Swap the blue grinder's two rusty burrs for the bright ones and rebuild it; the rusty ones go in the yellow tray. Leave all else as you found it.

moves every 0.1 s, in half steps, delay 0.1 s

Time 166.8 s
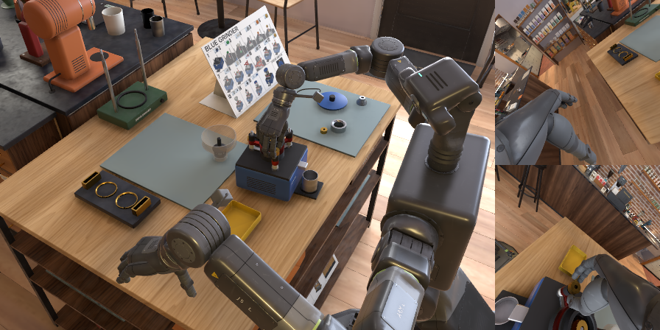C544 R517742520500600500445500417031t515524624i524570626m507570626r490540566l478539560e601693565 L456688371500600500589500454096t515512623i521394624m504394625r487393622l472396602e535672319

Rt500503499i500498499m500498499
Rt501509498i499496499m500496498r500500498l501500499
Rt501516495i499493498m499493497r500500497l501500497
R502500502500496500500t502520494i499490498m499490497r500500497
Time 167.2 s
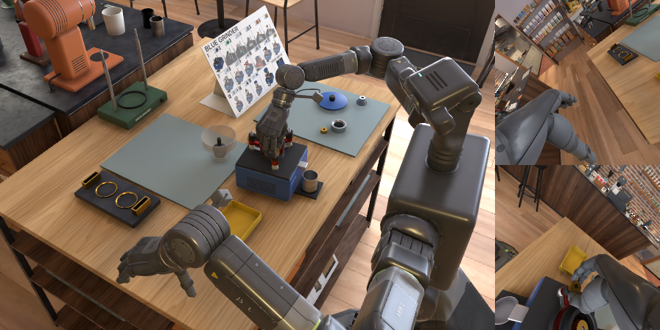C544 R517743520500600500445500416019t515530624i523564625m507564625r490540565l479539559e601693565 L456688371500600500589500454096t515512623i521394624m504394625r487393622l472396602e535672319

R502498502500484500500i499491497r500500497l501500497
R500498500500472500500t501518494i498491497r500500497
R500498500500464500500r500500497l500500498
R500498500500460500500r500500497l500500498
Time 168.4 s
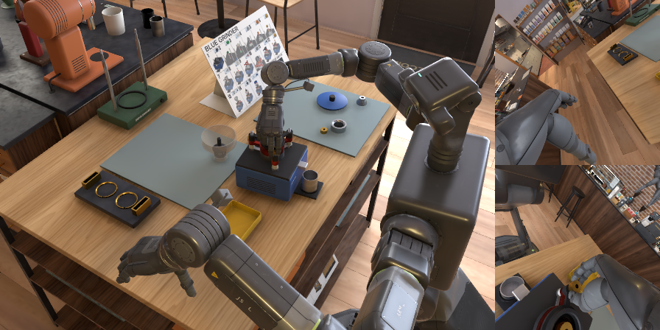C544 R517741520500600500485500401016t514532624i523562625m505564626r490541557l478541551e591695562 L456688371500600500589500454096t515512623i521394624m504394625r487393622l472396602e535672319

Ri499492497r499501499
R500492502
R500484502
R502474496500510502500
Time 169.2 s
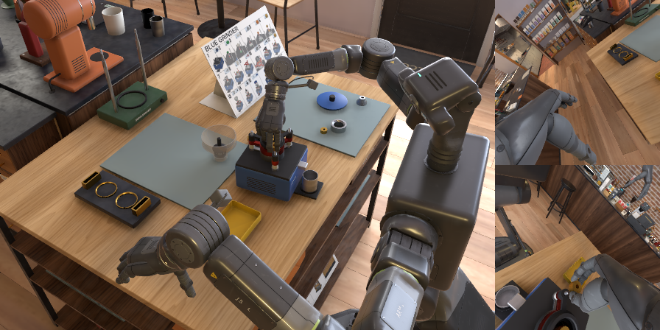C544 R517736518500600500468500405016t513532624i524561625m506564625r490542556l478542551e595692563 L456688371500600500589500454096t515512623i521394624m504394625r487393622l472396602e535672319

R516570435500574500500t502517494i499493498r500501500
R512576441500570502500
R512574447498562502500
R511570451498558502500e478516495 Le500502500
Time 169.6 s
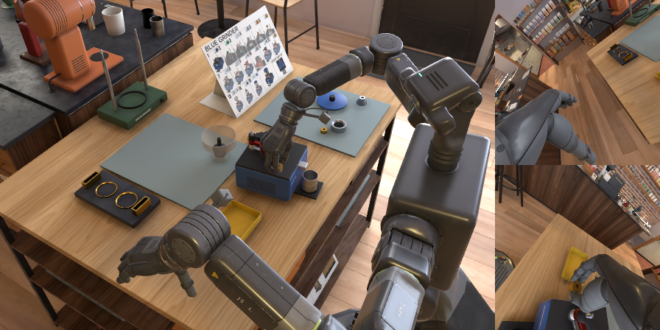C544 R520750504501600501424501435016t513532624i524562625m506564625r490543556l478542551e599689564 L456688371500600500589500454096t515512623i521394624m504394625r487393622l472396602e535672319

R511570451500558500500e464554494
R511574449500562500500e453580491
R511578447500568502500e438592478
R508580445500572504500t503517494m500490495e423592463
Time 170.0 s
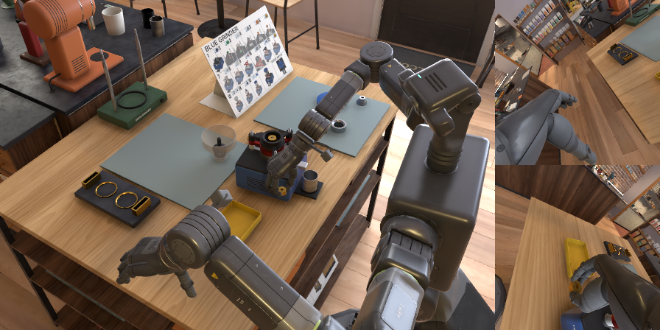C544 R522765494502600500405502470016t514532624i524562625m506564625r490543556l478542551e590702562 L456688371500600500589500454096t515512623i521394624m504394625r487393622l472396602e535672319

R509582449500572502500e419596451
R506576464500564502500e432588448
R503564482500550502500e455570457
R504548496500528502500e478544473
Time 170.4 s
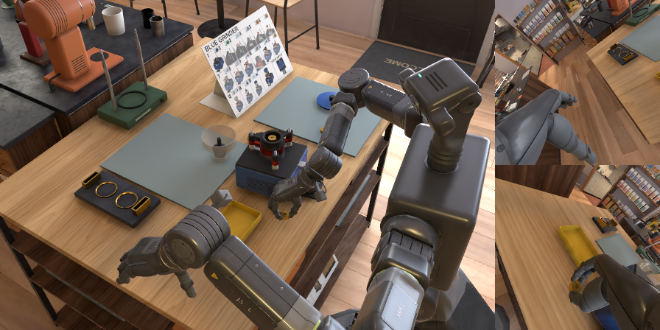C544 R523779485500600500401500510016t515532624i524562625m506563625r490543556l478542551e579716555 L456688371500600500589500454096t515512623i521394624m504394625r487393622l472396602e535672319

R504530502
R502518504
R500510502
hold
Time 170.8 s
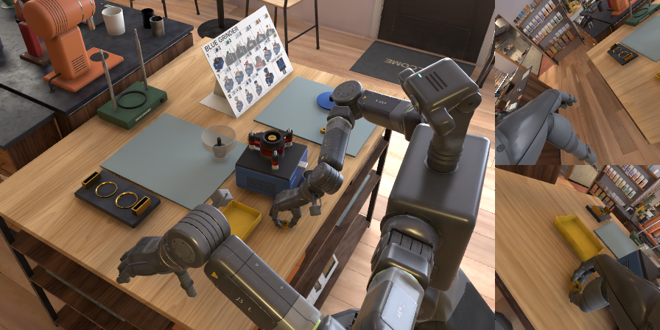C544 R523786484499600500403500522016t515532624i524562625m506563625r490543556l478542551e577722552 L456688371500600500589500454096t515512623i521394624m504394625r487393622l472396602e535672319

hold
hold
hold
Rt501511497i499495499m500494498
R502504502500498498500t500502500i500499500m500499500
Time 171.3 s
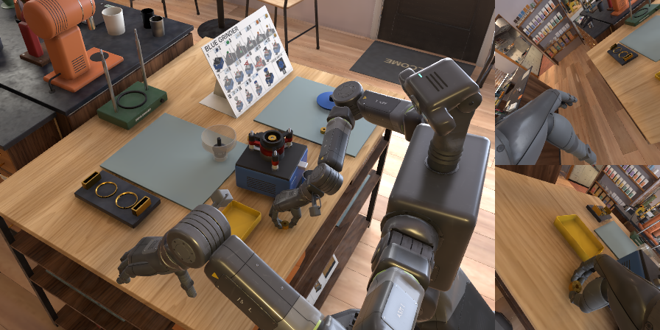C544 R523786484499600500403500522016t514532624i524562625m506564625r490543556l478542551e577722552 L456688371500600500589500454096t515512623i521394624m504394625r487393622l472396602e535672319

Rt500499500i500501500m500501500
R502500502500500500500t500498500i500502500m500501500
R502486502500502500500t500498500i500502500m500502500
R502466504t500497500i500503500m500502500
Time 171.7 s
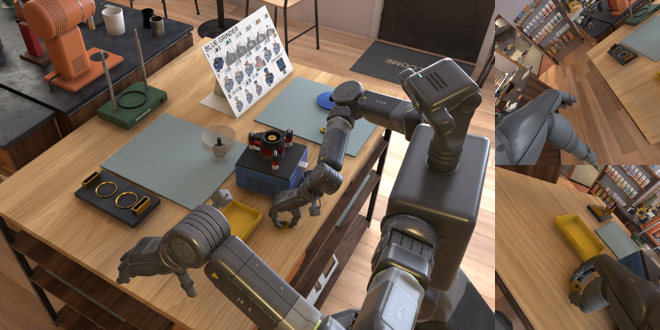C544 R523786484500600500402500522019t514530624i524563625m506565625r490543556l478542551e577722552 L456688371500600500589500454096t515512623i521394624m504394625r487393622l472396602e535672319

R501440510500506500500t500492500i500507500m500507500r500498502l500499502
R499422520500512500500t501487500i500513500m500512500r500497504l500499503e499454510
R496412536500516500500t501483500i500517500m500516500r500498506l501497504e507444516
R493406553502518500500t501482500i500518500m500518500r500499505l501499505e520440525
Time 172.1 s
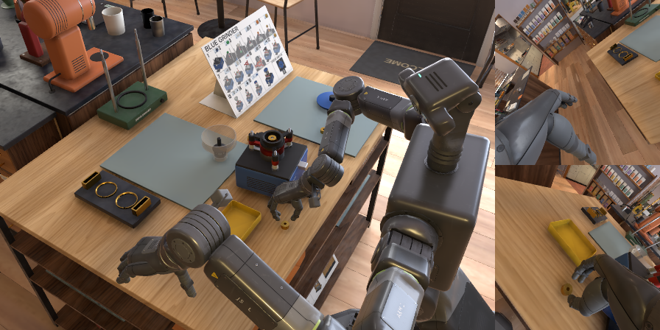C544 R523774487500600500404500528040t515519624i524574625m506576625r490541559l478540553e578714554 L456688371500600500589500454096t515512623i521394624m504394625r487393622l472396602e535672319

R494402561500518500500t500485500i500515500m500514500e530438526
R492402563500518500500r500500502l500501503
R492402565500518500500r500500502l500500502
R492406567500520498500r500500502
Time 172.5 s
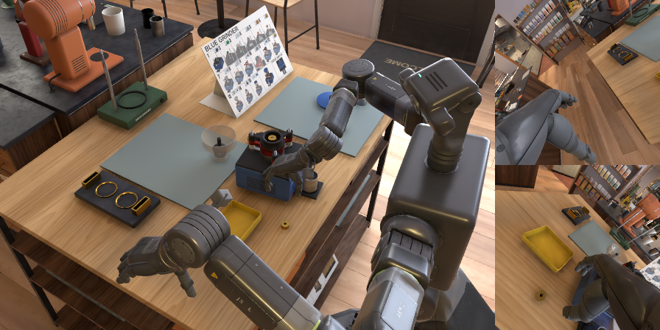C544 R521755498499600500408500539074t515502624i524592625m506592625r490540564l478540558e584703559 L456688371500600500589500454096t515512623i521394624m504394625r487393622l472396602e535672319

R491414577500520498500r500500502
R490424585500520500500
R488440597500520500500e549468517
R489454601500520500500
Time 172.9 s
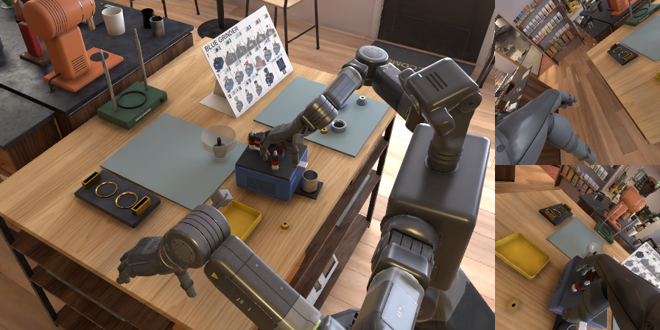C544 R519739514500600500414500551076t515501624i524592625m506592625r490540566l478539559e593695563 L456688371500600500589500454096t515512623i521394624m504394625r487393622l472396602e535672319

R489470601500518500500
R490484591502516500500
R491492573502512500500
R493494553502510500500
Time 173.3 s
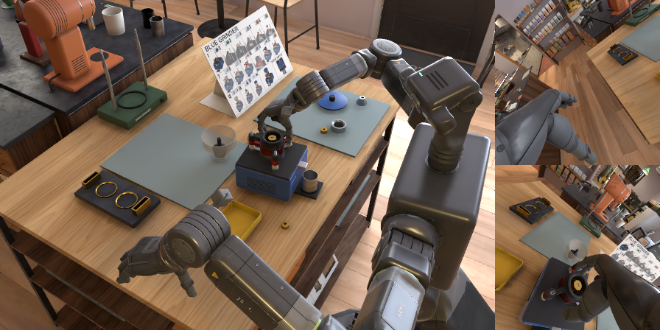C544 R517734532500600500421500561076t515501624i524592625m506592625r490540566l478539559e600694565 L456688371500600500589500454096t515512623i521394624m504394625r487393622l472396602e535672319

R498496528
R501498512500502502500
hold
hold
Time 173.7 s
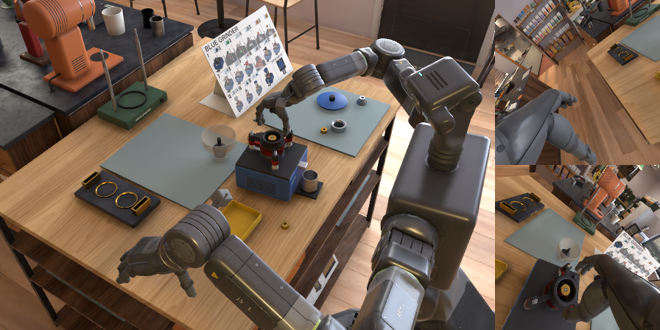C544 R516733537500600500423500564076t515501624i524592625m506592625r490540566l478539559e602695565 L456688371500600500589500454096t515512623i521394624m504394625r487393622l472396602e535672319

R498514502
R496530502
R498544502
R500542502
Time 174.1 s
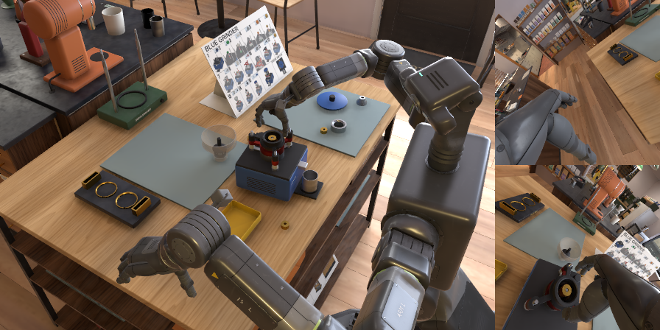C544 R516737538500600500423500564076t515501624i524592625m506592625r490540566l478539559e601697565 L456688371500600500589500454096t515512623i521394624m504394625r487393622l472396602e535672319

R502534502
R502524502
R502512502
hold
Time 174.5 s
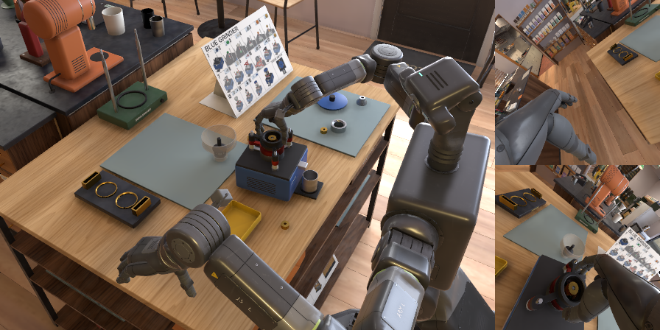C544 R516744538500600500423500564076t515501624i524592625m506592625r490540566l478539559e602699566 L456688371500600500589500454096t515512623i521394624m504394625r487393622l472396602e535672319

hold
R500500502500498500500t500504500i500497500m500497500
Rt500510500i500491500m500492500
Rt500513500i500488500m500488500
R502498502500502500500t500511500i500489500m500488500
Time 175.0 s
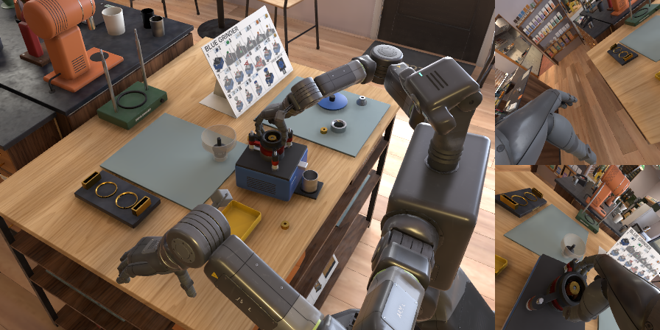C544 R515744538500600500422500563064t515507624i524586625m506587625r490540566l478539559e602699566 L456688371500600500589500454096t515512623i521394624m504394625r487393622l472396602e535672319

Rt501509500i499498500m500498499r500500499
R502498500500500500500t501521498i499494500m500493498r500500497l501500498
Rt502531495i498489499m500489497
R502496502t502529496m500487498r500500497l501501497
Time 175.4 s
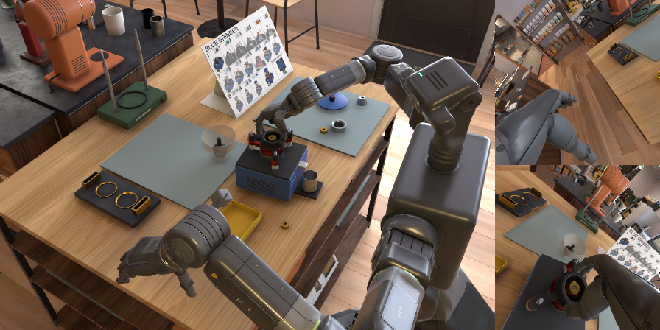C544 R515744538500600500423500563060t515510624i524584626m506586625r490540564l479539558e602699566 L456688371500600500589500454096t515512623i521394624m504394625r487393622l472396602e535672319

R500484504t502530494i498483498m500485497r500500497e500486500
R500468504l500500498
R500452502500502500500r500500497l500500498
R502442506
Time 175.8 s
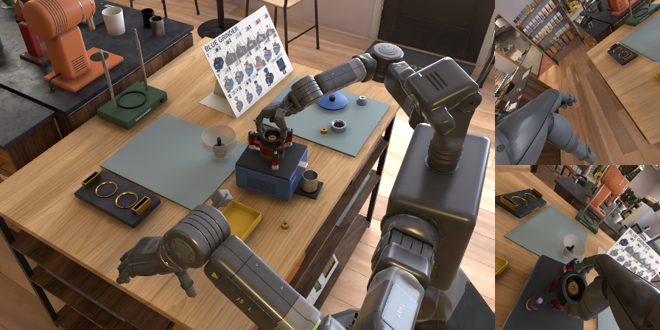C544 R515741538500600500422500563058t515511624i524584625m506584625r490540561l479540555e602697566 L456688371500600500589500454096t515512623i521394624m504394625r487393622l472396602e535672319

R510440523500508500500r500501497l500501498
R519450549500514500500
R529472576500516500500r500501498l500501498
R537494598500518500500
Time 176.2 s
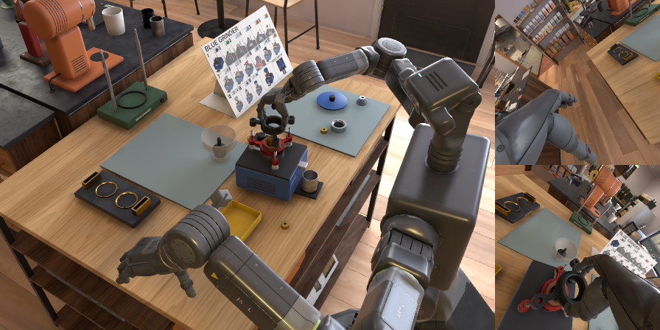C544 R517731542500600500426500567058t515511624i524584625m506584625r490541558l478541553e603694566 L456688371500600500589500454096t515512623i521394624m504394625r487393622l472396602e535672319

R539508608500518500500e563508510
R539516608500518500500r500501499l500501499e563510508
R539526606500518500500e554512504
R539536602500518500500e550516503
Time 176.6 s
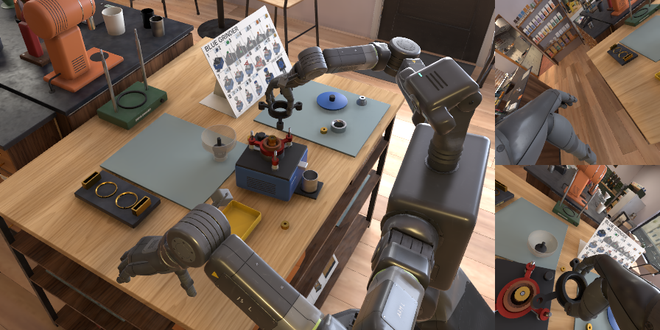C544 R524731562500600500434500576058t515511624i524584625m506584625r490541557l478542551e615695568 L456688371500600500589500454096t515512623i521394624m504394625r487393622l472396602e535672319

R537544598500518500500t503530494r499502499e544516501
R534554594500518500500e534518500
R532564590502520500500e530520500
R532566588502520500500e524518498
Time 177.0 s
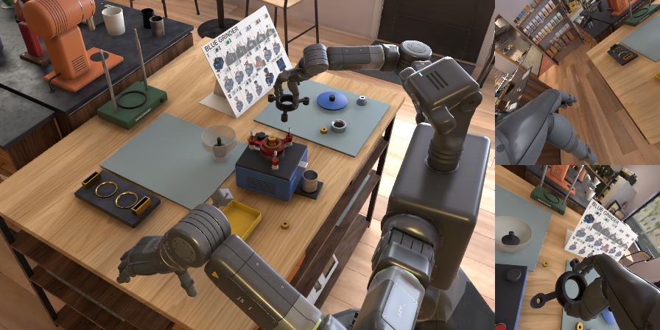C544 R532742583500600499446501584058t515511624i524584625m506584625r490543556l478542551e625699568 L456688371500600500589500454096t515512623i521394624m504394625r487393622l472396602e535672319

R532568586502518500500e520520499
R532564586500518502500e514514499
R532572586500518500500
R530566584500518502500
